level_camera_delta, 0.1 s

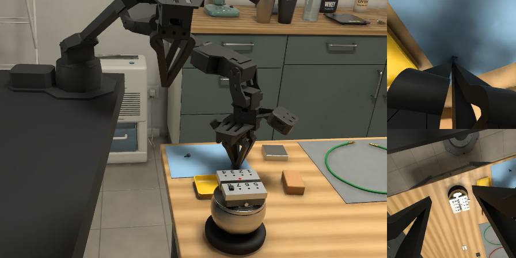R -26 184 542, -5 100 1, -10 -1 99, 57. L 119 458 766, 5 100 -3, 52 0 85, 2. Camera 473, 2 44 90, 100 -5 0

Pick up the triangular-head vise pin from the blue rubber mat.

R502509510506480500465 L498486499493479505499
